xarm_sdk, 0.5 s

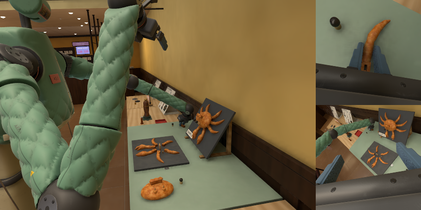R 586 -230 1520, 36 82 -45, 79 -52 -32, 110. L 883 625 878, -15 58 -80, 97 25 0, 21. Camera 527 -973 1469, 9 97 -24, 99 -11 -6
right.set_servo_cartesian([585.8, -229.9, 1520.0, -144.4, -56.3, 25.6])
right.set_gripper_position(850)
left.set_servo_cartesian([882.6, 624.8, 877.7, -179.8, -37.0, 104.1])
left.set_gripper_position(164)

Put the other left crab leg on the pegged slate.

right.set_servo_cartesian([586.2, -229.6, 1519.8, -144.4, -56.3, 25.6])
left.set_servo_cartesian([875.7, 613.8, 909.1, -179.6, -37.0, 103.0])
left.set_gripper_position(140)
